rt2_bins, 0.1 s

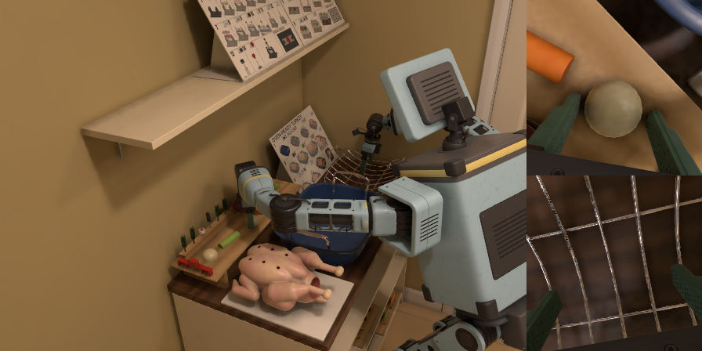R 657 -170 87, 12 7 -99, 50 -86 0, 110. L 586 468 97, 1 -1 -100, -87 50 -1, 67. Base. Camera -703 1115 1097, 76 -42 -49, -52 -85 -7

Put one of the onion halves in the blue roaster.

0 128 128 128 128 128 128 0 128 128 128 128 128 128 107 128 128 128
